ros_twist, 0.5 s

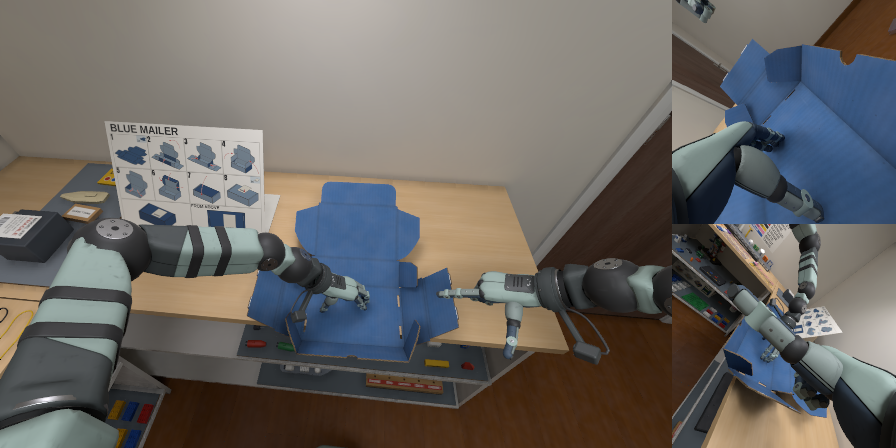R 408 -218 991, 5 16 -99, 30 94 17, 45, tips 103 16 35, 23 113 90, 5 34 54, -9 31 49. L 466 25 833, 1 -2 -100, -20 98 -2, 81, tips 13 11 103, 17 -88 105, 3 -90 105, -10 -90 102. Base. Head 6 49. Camera 130 9 1512, 66 7 -75, 11 -99 0

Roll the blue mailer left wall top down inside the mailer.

right_twist: {linear: {x: 0.062, y: 0.037, z: 0.019}, angular: {x: -0.11, y: -0.06, z: 0.20}}
right_gripper: {position: 0.060}
right_thumb: {thumb_x: -0.090, thumb_y: -0.044, thumb_z: 0.115}
right_index: {index_x: -0.014, index_y: -0.078, index_z: 0.031}
right_middle: {middle_x: -0.004, middle_y: 0.053, middle_z: 0.103}
right_ring: {ring_x: -0.004, ring_y: 0.059, ring_z: 0.106}
left_twist: {linear: {x: -0.001, y: -0.001, z: 0.000}, angular: {x: 0.00, y: 0.00, z: 0.00}}
left_gripper: {position: 0.081}
left_thumb: {thumb_x: 0.000, thumb_y: 0.000, thumb_z: 0.000}
left_index: {index_x: 0.000, index_y: 0.000, index_z: 0.000}
left_middle: {middle_x: 0.000, middle_y: 0.000, middle_z: 0.000}
left_ring: {ring_x: 0.000, ring_y: 0.000, ring_z: 0.000}
cmd_vel: {linear: {x: 0.000, y: 0.000}, angular: {z: 0.000}}
head: {pan: 0.00, tilt: 0.00}
